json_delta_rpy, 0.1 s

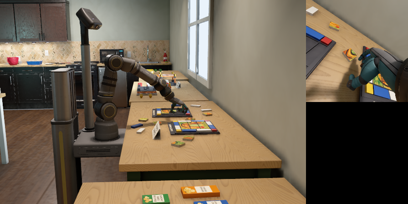R 484 151 47, 5 18 -98, 96 -28 0, 33, tips 13 8 92, 13 71 93, 5 37 62. Base. Camera 256 -1680 476, 4 98 -19, 100 -4 -1

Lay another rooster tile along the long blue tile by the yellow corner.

{"arm": {"position": {"x": 4.7, "y": -31.7, "z": 0.3}, "rotation": {"roll": 0.7, "pitch": -0.2, "yaw": -1.5}}}
